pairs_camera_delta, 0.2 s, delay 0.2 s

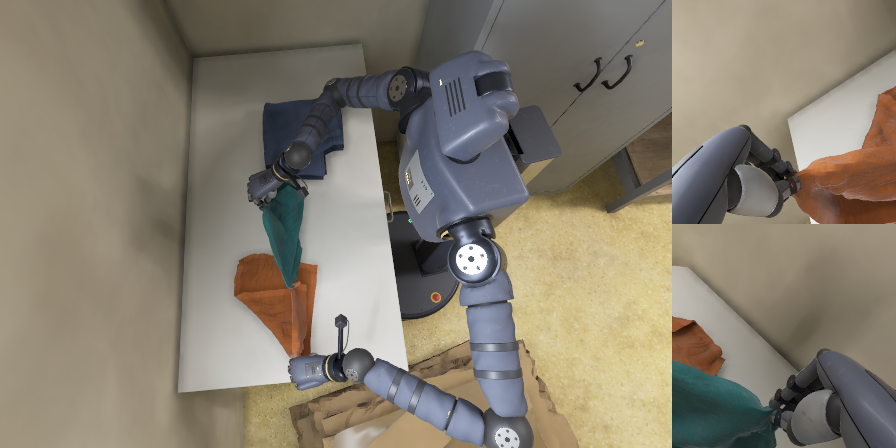R -228 -61 1165, -17 44 88, -92 25 -31, 0, tips 14 38 124, 22 50 126, 3 48 125, -13 47 122, -28 49 109. L -95 370 1000, -22 31 92, 96 -8 26, 0, tips 23 -44 123, 23 -56 127, 6 -42 121, -12 -47 122, -28 -49 109. Base. Camera 2025, -2 -33 -94

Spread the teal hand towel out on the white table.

R: position x=+7 y=-6 z=-9 rotation rx=-0.3 ry=-0.2 rz=+2.2 grip=+1 thumb thumb_x=+7 thumb_y=+43 thumb_z=-25 index index_x=-4 index_y=-26 index_z=-13 middle middle_x=+2 middle_y=-12 middle_z=-7 ring ring_x=+0 ring_y=+1 ring_z=+0 little little_x=+0 little_y=+1 little_z=+0 | L: position x=+0 y=+0 z=+0 thumb thumb_x=-1 thumb_y=-36 thumb_z=-23 index index_x=-4 index_y=+32 index_z=-16 middle middle_x=-1 middle_y=+3 middle_z=-2 ring ring_x=+0 ring_y=+0 ring_z=+0 little little_x=+0 little_y=-1 little_z=+0
